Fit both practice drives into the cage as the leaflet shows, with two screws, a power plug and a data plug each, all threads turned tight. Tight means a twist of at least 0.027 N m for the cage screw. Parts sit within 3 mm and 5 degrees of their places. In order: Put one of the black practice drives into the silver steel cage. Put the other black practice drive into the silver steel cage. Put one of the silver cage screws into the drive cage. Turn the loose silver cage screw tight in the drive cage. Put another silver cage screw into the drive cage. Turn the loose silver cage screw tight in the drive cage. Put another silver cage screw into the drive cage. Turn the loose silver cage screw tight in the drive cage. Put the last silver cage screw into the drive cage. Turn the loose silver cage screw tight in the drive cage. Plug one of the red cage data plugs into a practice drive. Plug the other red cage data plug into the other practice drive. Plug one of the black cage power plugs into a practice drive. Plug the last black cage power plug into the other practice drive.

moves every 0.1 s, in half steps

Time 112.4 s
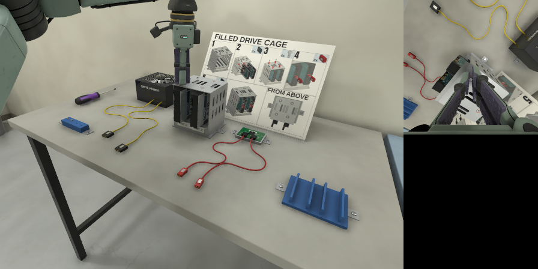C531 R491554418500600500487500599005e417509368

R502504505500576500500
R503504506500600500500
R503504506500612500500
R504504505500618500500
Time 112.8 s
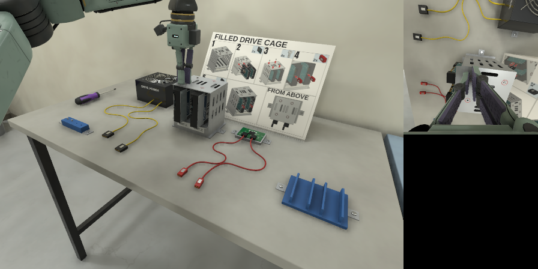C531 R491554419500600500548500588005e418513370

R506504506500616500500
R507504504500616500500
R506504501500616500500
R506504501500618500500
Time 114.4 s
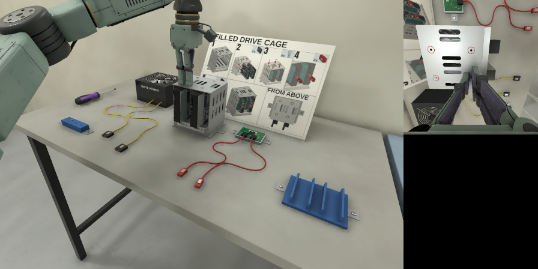C531 R494554417500600500444500417005e420522375

R496504498500566500500
R497504501499532502500
hold
R499504502500502500500
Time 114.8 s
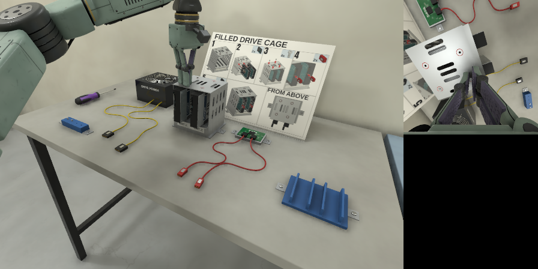C531 R494554417500600500423500436005e419521374

hold
hold
R499504502500502500506
hold
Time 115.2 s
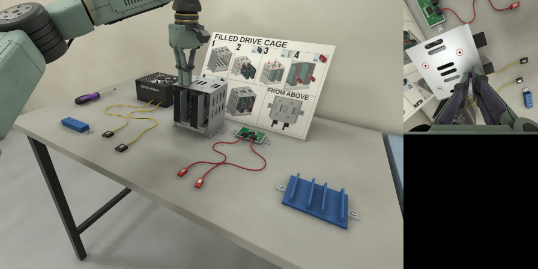C531 R494554417500600500423500437005e419521374

hold
hold
R499504502499484502500
R499500502499454502500
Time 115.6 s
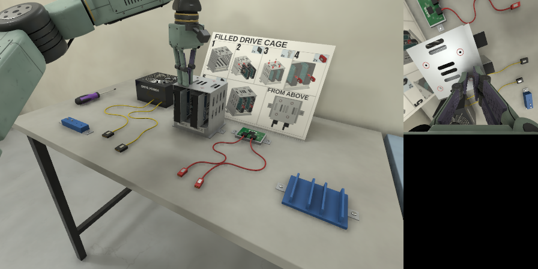C531 R494553417500600500425500434012e419521374

R503500504500424500500
R502498505500398500500
R501498507500384500500
R501500507500380500500
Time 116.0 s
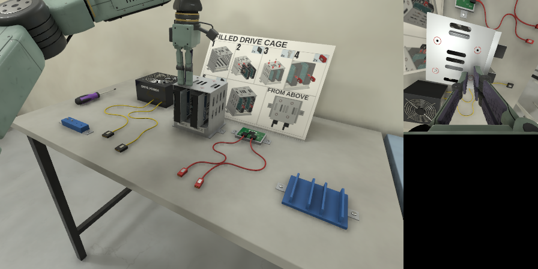C531 R494553418500600500481500402012e420518373

R501500507500378500500
R499500506500378500500
R497500505502380501500
R495500504500380500500
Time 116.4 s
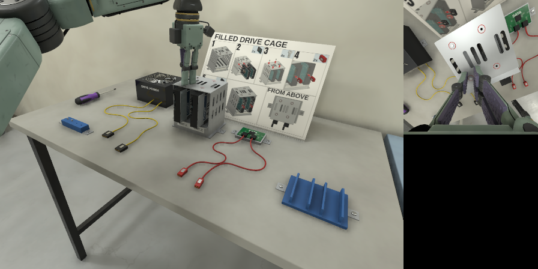C531 R494553419500600500563500422012e420515372

R494500503500380500500
R494500503500380500500
R495500502502380501500e495496497
R493500501500376500500
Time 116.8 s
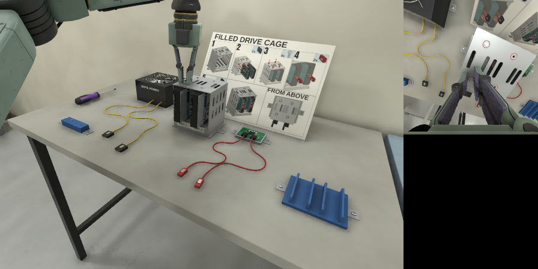C531 R493553420500600500600500498012e420511370

R494504499500390500500e491504500
R494510499500406500500e489510503
R496514498500436500500e491510504
R498514499500468500500
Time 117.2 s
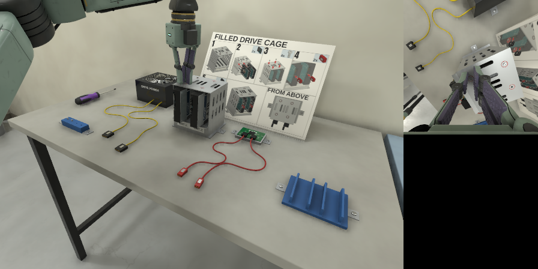C531 R491553420500600500580500560011e418512370

hold
hold
R502514501497500501495
hold
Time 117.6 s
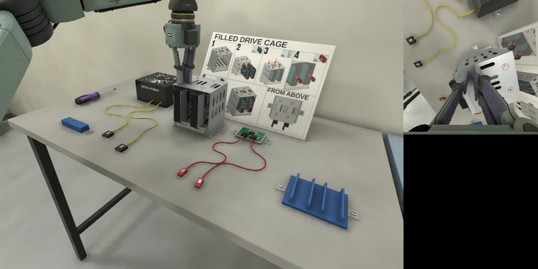C531 R491554420500600500577499563010e418512370

hold
hold
R501512498500506500500
R502512501500530500500
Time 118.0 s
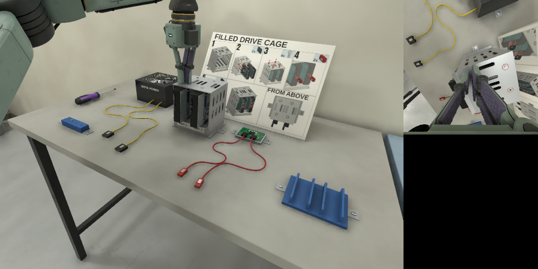C531 R491554420500600500578500563005e418512370

R504512502500560500500
R505512503499590502500
R508512502499610502500
R507512499500618500500
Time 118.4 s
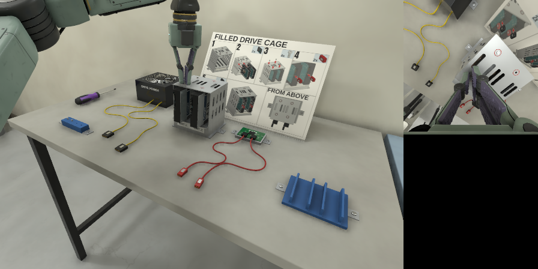C531 R492554420500600500599500513005e419515372

R507512499500620500500
R506512497500620500500
R506512497500620500500
R505512496500620500500
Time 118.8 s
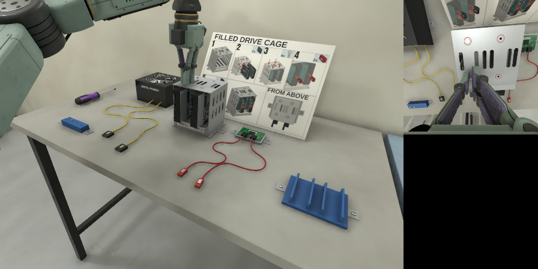C531 R494554419500600500577500436005e420518373

R503512495500622500500
R503512495500622500500
R501512494500616500500
R500512496500602500500
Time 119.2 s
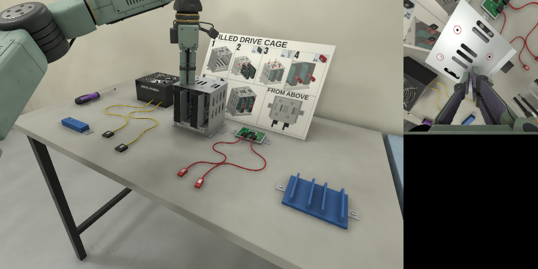C531 R494554418500600500504500400005e420521375

R499512497499582502500
R498512499499548502500
hold
R499514502498506499500
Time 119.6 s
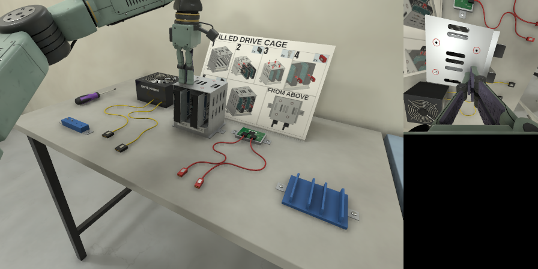C531 R494553418500600501467501406000e420522375

hold
hold
R499508502499502502506
R499504502
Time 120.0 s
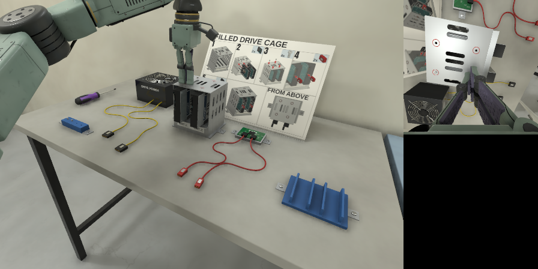C531 R494553418500600500466500406000e420522375

R499498502
R500494500498500499500
R503492499
hold
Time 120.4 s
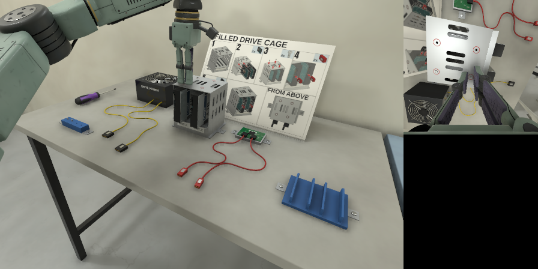C531 R494552418500600500466500406012e421522375

hold
hold
R499502502500482500500
R499504502500458500500
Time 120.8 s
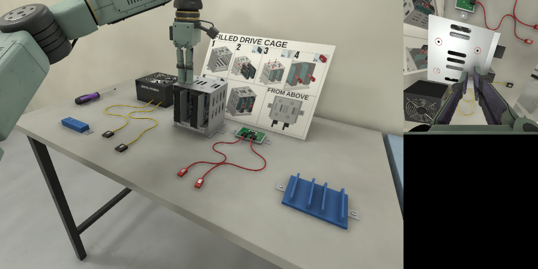C531 R494552418500600500474500403012e421522375

R500506504500426500500
R499510506500408500500
R498516504500432500500
R499520502500470500500
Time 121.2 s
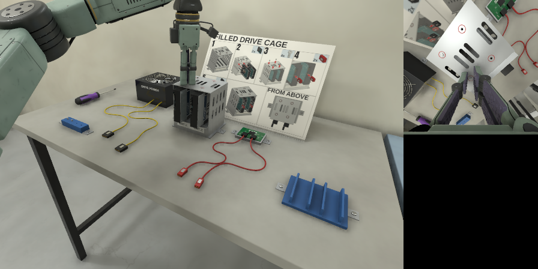C531 R494553419500600500524500403012e421520374

R500522500
R499522502
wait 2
R499522502500500500495
hold
R499522502499500502495
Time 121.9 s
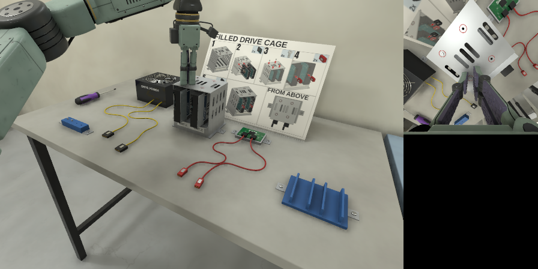C531 R494554418500600500525500403009e420520374

hold
hold
hold
R499522502500510500500
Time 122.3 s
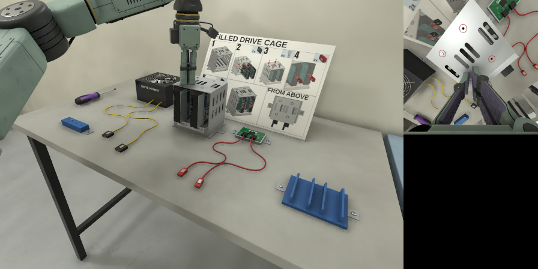C531 R494554419500600500525500403006e421520374

R500522500500528500500
R498522499500548500500
R499522497500564500500
R499522497500568500500
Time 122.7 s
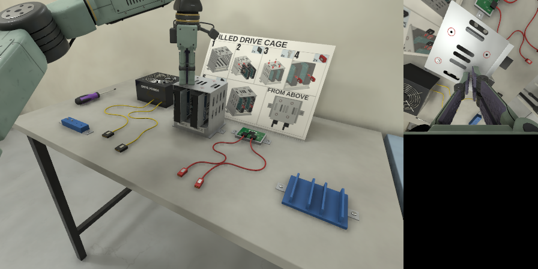C531 R494554418500600501496501400005e420521375

R498522499498560499500
R498522499497544501500
hold
hold
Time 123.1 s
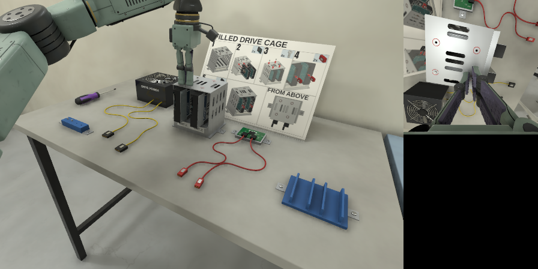C531 R494554418500600501467500406005e420522375

hold
R499512502498502499506
R499502502
R499494502
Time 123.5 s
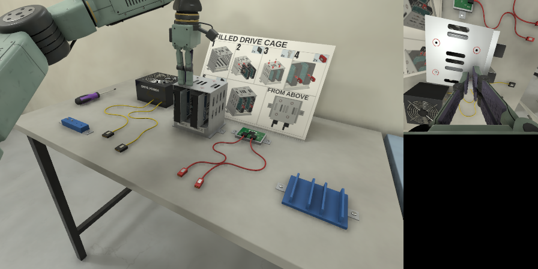C531 R494553418500600500467500406012e420522375

R500490500
hold
hold
hold
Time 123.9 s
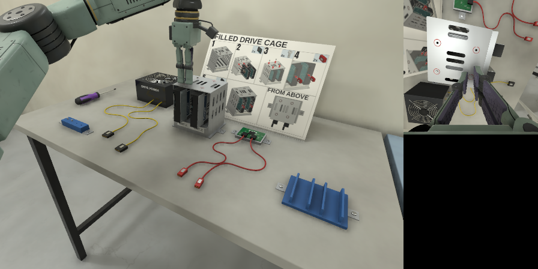C531 R494552418500600500466500406012e421522375

R478484499500496500500
R451468498500492500500
R419472499500490500500
R397492496500488500500e411484474
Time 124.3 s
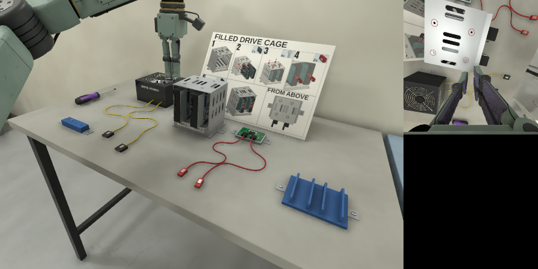C531 R482548417500600500472500404012e413520373

R387508495499488502500e400488466
R385512494499488502500
R386518492500488500500
R390528492498486499500
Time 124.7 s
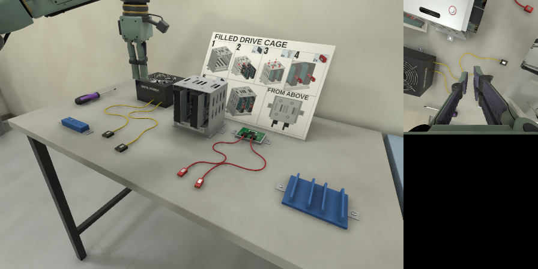C531 R458551416500600501480501402012e393519365

R393538491497486501500
R393546491497488501500e420514451
R396548491499488502500e423502441
R394548490499488502500e427508442
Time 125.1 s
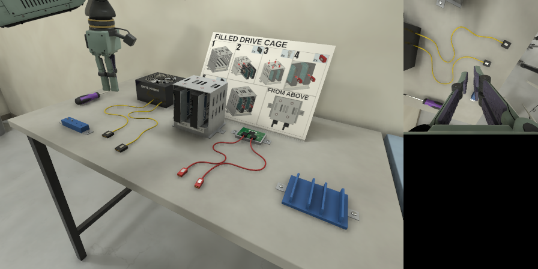C531 R436560414500600500490500401012e375522355

R396548491500488500500e435522448
R396550491500488500500
R396550491500486500500
R400548491500488500500
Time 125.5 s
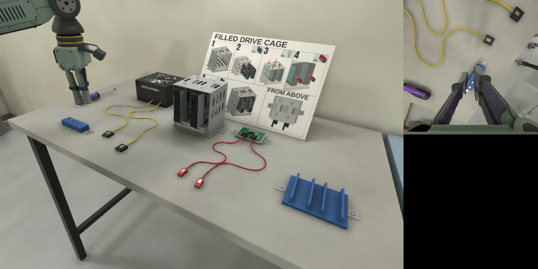C531 R414570412500600501499501400012e361528344

R422548492499490502500
R450544495499494502500
R478538499
R491530500
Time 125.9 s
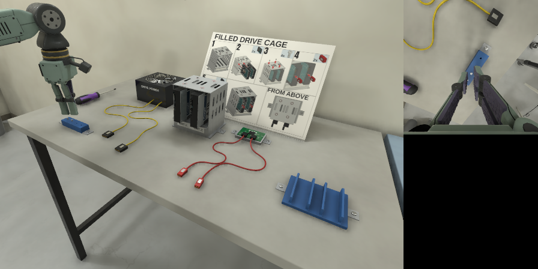C531 R405579411500600500503500400012e355533337

hold
R501504498
R502500501
hold
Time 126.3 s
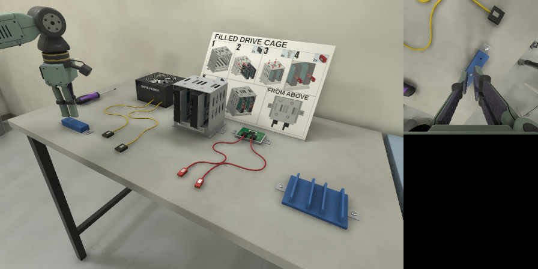C531 R405580411500600500503500400012e355534337

hold
hold
R500504500
R500512500
R499520497
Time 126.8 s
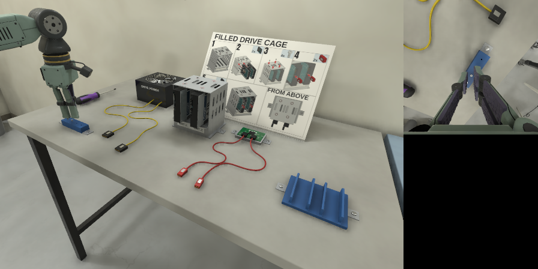C531 R405582411500600500503500400012e355534337

R499524497
R501522498
R500516500
R500508500
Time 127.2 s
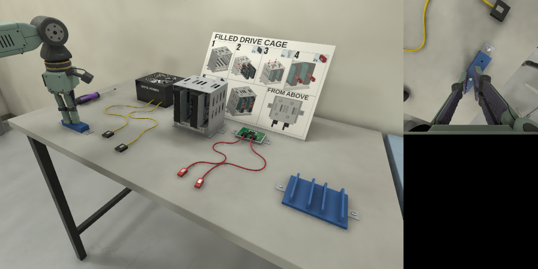C531 R405586411500600500503500400012e355537337

hold
hold
R500502500500500500495
hold
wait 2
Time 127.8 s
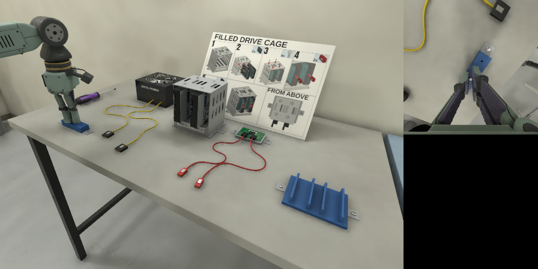C531 R405586411500600500503500400005e354537337

R500496500
R500490500500500500497
R500482500
R500480500
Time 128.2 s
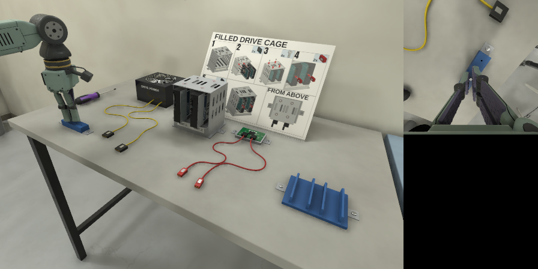C531 R405584411500600500503500400005e355536337

R500484500
hold
hold
hold
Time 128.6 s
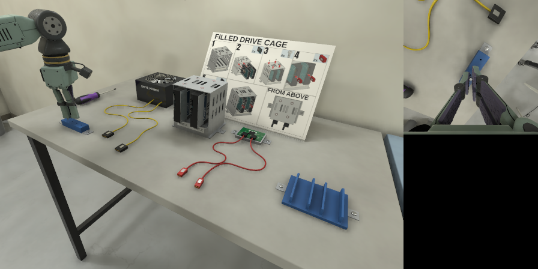C531 R405582411500600500503500400005e355535337

R502472501500476500500
R508442502500450500500
R537430504500428500500
R570436506500414500500
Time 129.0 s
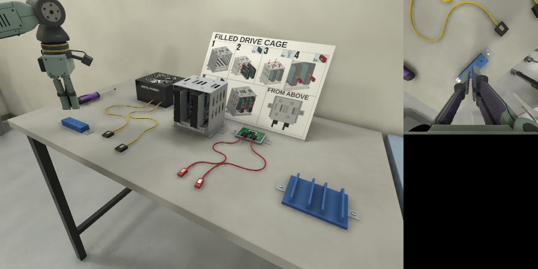C531 R408573411500600500532500405005e357528338

R595442509500406500500
R606446510500404500500
R612448512500402500500
R612450512500402500500e572462551
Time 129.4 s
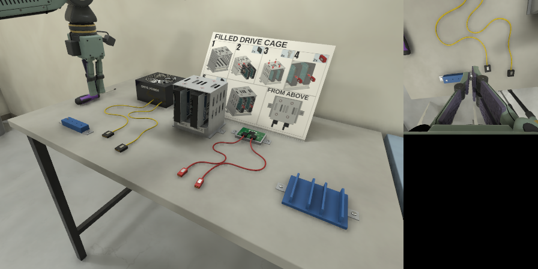C531 R429561413500600500585500447005e370515347

R609452510500404500500e572474548
R608454511501404498500e575484550
R612454512501404498500e584476546
R613460514500404500500e588488548
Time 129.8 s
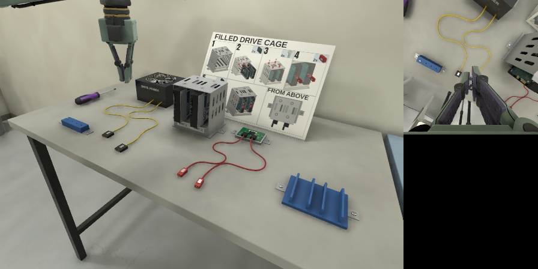C531 R452551416500600500599500512005e386511357

R617468516500402500500e598488547
R613480519502404501500e596498541
R616488521502404501500e602500535
R620496523503404499500e611500531
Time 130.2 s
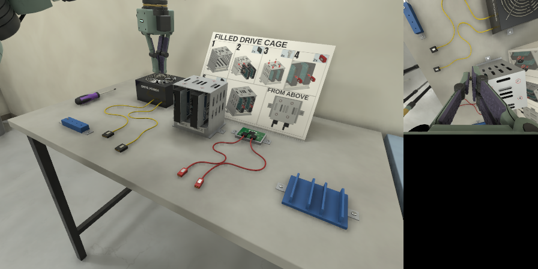C531 R476546419500600499568501573005e408509366

R617502523503406499500
R619500524503404499500
R621500525501402498500
R612504525500408500500
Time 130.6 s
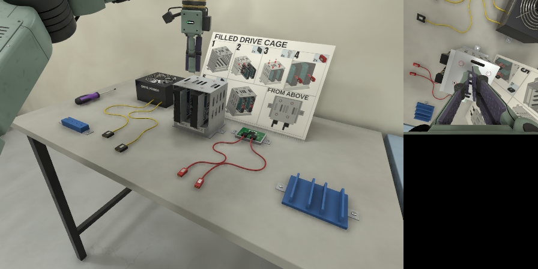C531 R501546424500600499506501600005e434509369

R582514517502432501500
R549522511503460499500
R521524507503480499500
R504522505
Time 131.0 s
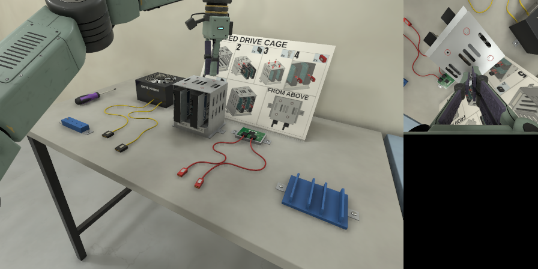C531 R513549427500600499472501596005e449513369

R499516502
hold
hold
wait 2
R500504500
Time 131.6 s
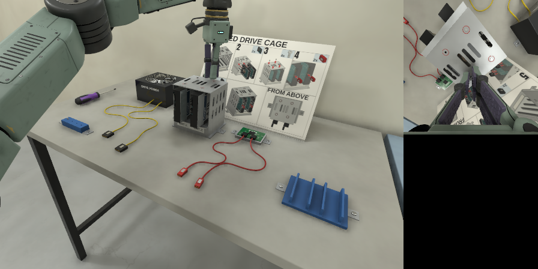C531 R513551427500600500472500596005e447513370

R500506500
R499506502
hold
hold
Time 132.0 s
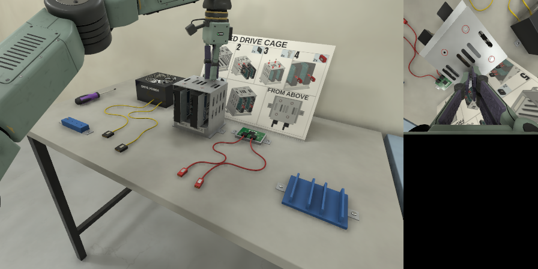C531 R513552427500600500472500596005e447513370

hold
R503500499
hold
R501502498
R500504500
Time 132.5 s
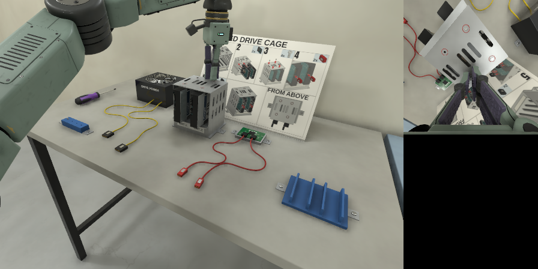C531 R513552427500600500472500596005e447513370

R500506500
R500506500
R500504500
hold
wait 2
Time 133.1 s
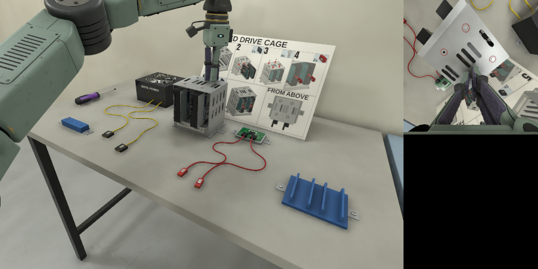C531 R514553427500600500472500596005e447514370

R500502500
R500504500
R500504500
R500504500
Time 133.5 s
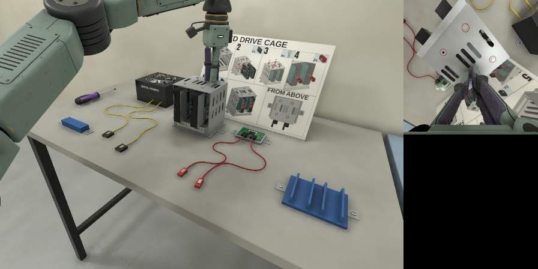C531 R513554427500600500472500596005e447514370

R500504500500506500500
R500504500500530500500
R501504503500560500500
R500504504500590500500
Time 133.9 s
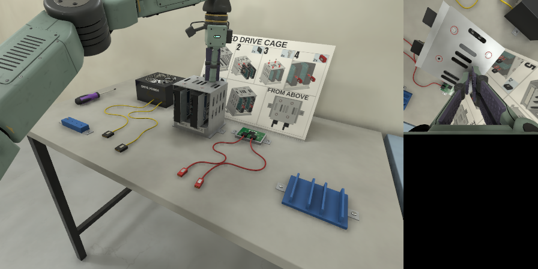C531 R513554427500600500500500600005e446514370

R502504505500610500500
R503504506500620500500
R503504506500622500500
R506504506500622500500
